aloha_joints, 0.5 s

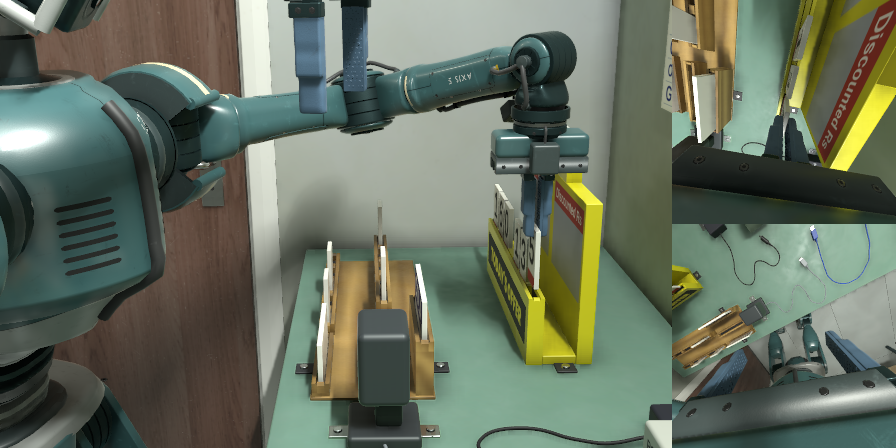R joints 145 12 -104 83 -37 98 -112, 352 -7 398, 0 0 -100, 0 -100 0, 110. L joints 90 56 -75 86 -91 105 -45, 501 346 176, 0 0 -100, 97 26 0, 5. Torso joints 380. Base. Camera 560 -674 495, -29 91 -30, 96 29 -3
[1.576, 0.972, -1.314, 1.503, -1.589, 1.834, -0.778, 0.05, 2.534, 0.216, -1.807, 1.451, -0.645, 1.703, -1.959, 1.00, 0.380, 0.000, 0.000, 0.000]

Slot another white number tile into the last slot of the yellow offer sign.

[1.573, 0.975, -1.318, 1.506, -1.587, 1.827, -0.779, 0.00, 2.534, 0.217, -1.807, 1.453, -0.645, 1.701, -1.959, 1.00, 0.381, 0.000, 0.000, 0.000]
